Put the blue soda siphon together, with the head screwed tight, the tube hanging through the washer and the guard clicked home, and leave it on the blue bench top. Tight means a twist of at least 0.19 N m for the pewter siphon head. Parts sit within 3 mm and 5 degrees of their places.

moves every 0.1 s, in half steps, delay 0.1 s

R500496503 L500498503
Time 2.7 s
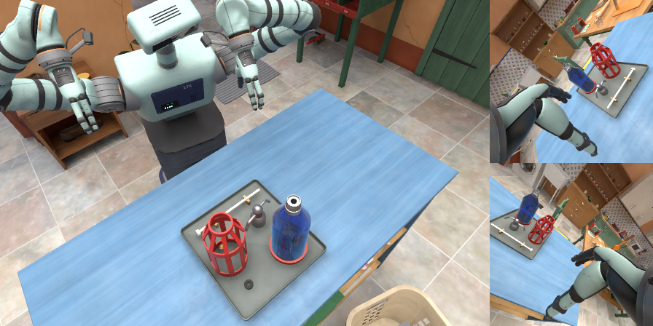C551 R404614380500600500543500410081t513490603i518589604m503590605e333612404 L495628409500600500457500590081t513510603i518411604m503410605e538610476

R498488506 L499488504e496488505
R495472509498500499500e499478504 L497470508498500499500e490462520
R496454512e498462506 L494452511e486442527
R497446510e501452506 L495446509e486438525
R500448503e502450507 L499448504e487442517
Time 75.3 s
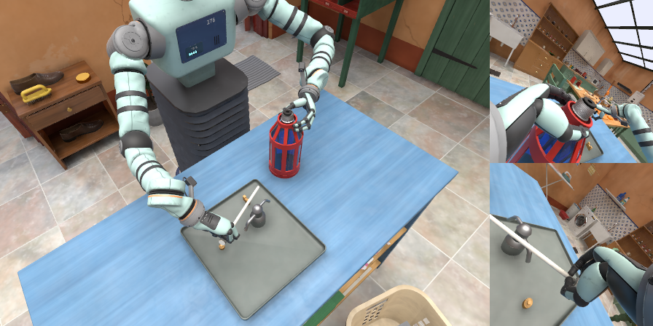C551 R479675332512599495593487464000t514530590i516545592m506538553e412658397 L523651410417509446445500584051t514490604i518429605m504425605e563655524

hold
hold
Lt505458485
R500492504
R505470512492494498500
R512446520484486496500
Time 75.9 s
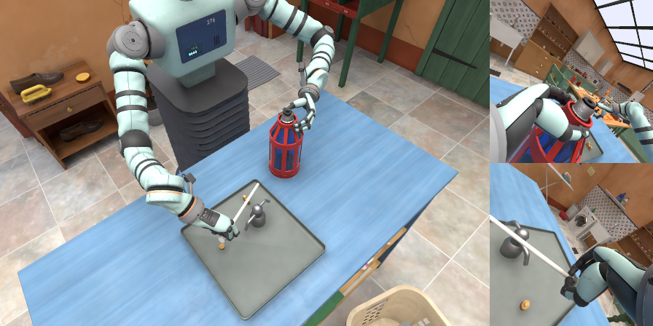C551 R479672333512599493593486467000t514530590i516545592m506538553e411658397 L523651410417509446445500584051t514490604i518429605m504425605e563655524

R517428527479480493500e504498500
R519418533475478492500e507496499
R521414533473476491500e505492494
R522412532473476491500e507486490
R522414532476476490500e510482489
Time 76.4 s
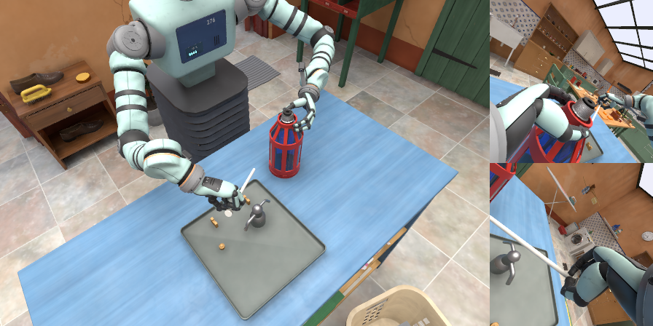C551 R485651341523594473596474491000t514530590i516545592m506538553e412656396 L523651410417509446445500584051t514490604i518429605m504425605e563655524

R521412533476476490500e512478490
R521414533473476491500e514476489
R519416533473476491500e517476489
R520418535473476491500e521476490
R522424536473476491500
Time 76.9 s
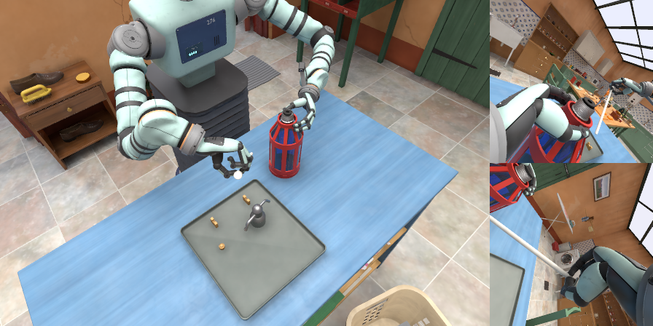C551 R492627349539582458592467521000t514530590i516545592m506538553e415650393 L523651410417509446445500584051t513490604i518429605m504425605e563655524

R523428539475476492500
R521432542475476492500
R520438544473476491500
R521442547474476489500
R522446550474476489500e530490502
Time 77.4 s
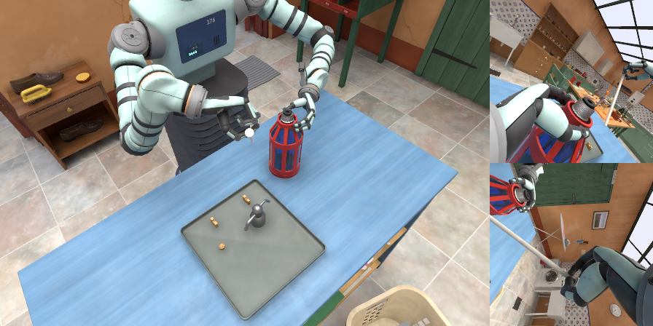C551 R499609360557566450581468549000t514530590i516545592m506538553e420644391 L523651410417509446445500584050t513490604i518429605m504425605e563655524

R522452552473476491500e532492503
R523454555473476491500e529492504
R522458557475476492500e527492505
R521460558475476492500e529490506
R521462556473478491500
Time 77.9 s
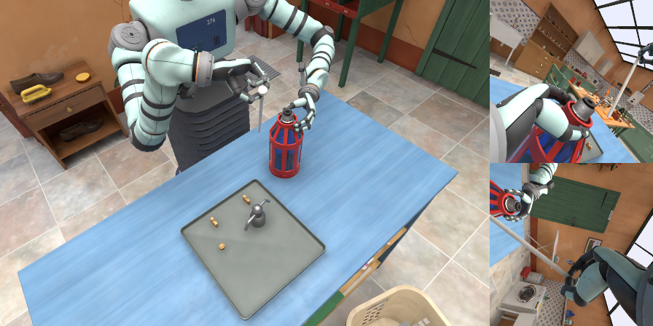C551 R506597375573547451564477573000t514530590i516545592m506538553e428642392 L523651410417509446445500584050t513490604i518429605m504425605e563655524

R522460557473476491500
R522460557473476491500
R522460557473476491500
R525464560475476492500e539484511
R533472571479480493500e545490517
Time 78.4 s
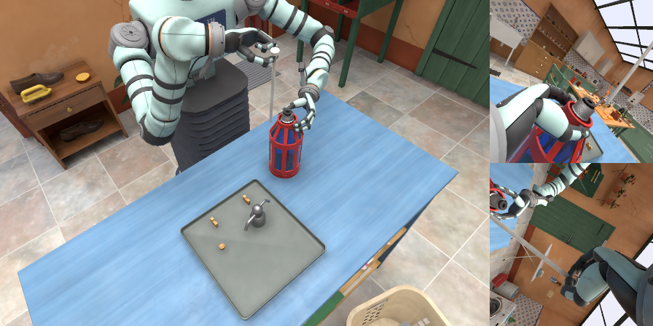C551 R513586392587529459544494589000t514530590i516545592m506538553e436637394 L523651410417509446445500584050t513490604i518429605m504425605e563654524

R540480579483484493500e546494520
R536492573491492495500e539500520
R530500556e530504520
R515500532500498500500t503509496i502491495
hold
